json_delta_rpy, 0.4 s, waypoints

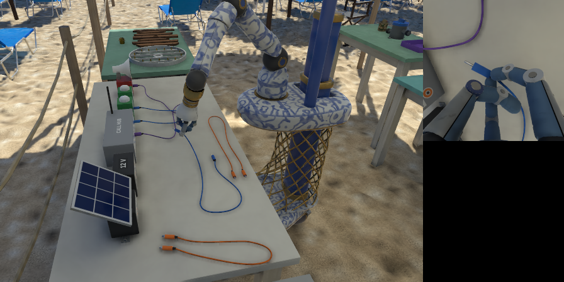R 517 183 66, 21 -19 -96, -71 64 -29, 13, tips 0 28 102, 8 0 137, -8 0 137. Base. Camera 656 1270 735, -20 -82 -54, -97 23 1

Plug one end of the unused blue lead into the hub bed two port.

{"arm": {"position": {"x": 68.4, "y": -88.8, "z": -14.8}, "rotation": {"roll": 0.4, "pitch": 0.5, "yaw": 32.5}, "grip": 0.08, "thumb": {"thumb_x": 0.0, "thumb_y": -0.4, "thumb_z": 0.5}, "index": {"index_x": -13.8, "index_y": -2.3, "index_z": -8.7}, "middle": {"middle_x": 14.2, "middle_y": -1.3, "middle_z": -8.5}}, "base": {"forward": 0.1, "left": 0.0, "turn_left": 0.0}}
